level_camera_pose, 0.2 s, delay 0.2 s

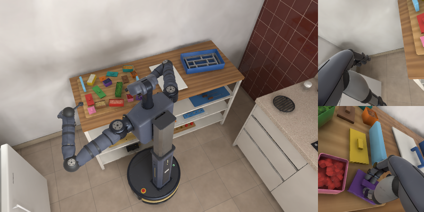R -151 1539 1289, 0 100 1, 10 -1 99, 17, tips 15 30 125, 24 63 126, 6 61 126, -10 40 66, -21 39 59. L -614 1330 893, 0 100 0, 76 0 -65, 96, tips 15 12 123, 21 -106 124, 4 -106 125, -13 -107 122, -28 -104 102. Base. Camera 1572, 1 79 61, 100 -1 0
R462885572500600501510499599017t500500500i500500500m500500500r500500500l500500500 L347833473500600500576500435096t500500500i500500500m500500500r500500500l500500500 B500500500

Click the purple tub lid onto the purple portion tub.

R462881572500600500510500600000t502521493i498487496m499488494r500500497l500500497
